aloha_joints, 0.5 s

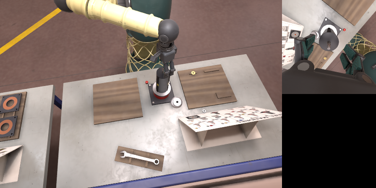R joints 133 25 66 94 -52 -86 -47, 706 -16 282, 0 0 -100, -96 -27 0, 86. Torso joints 508. Base. Camera 1200 -153 993, -46 1 -89, 13 99 -6
[2.323, 0.439, 1.154, 1.641, -0.907, -1.498, -0.818, 0.77, 0.508, 0.000, 0.000, 0.000]

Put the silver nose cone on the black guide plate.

[2.355, 0.344, 1.125, 1.481, -0.844, -1.522, -0.586, 0.68, 0.508, 0.000, 0.000, 0.000]
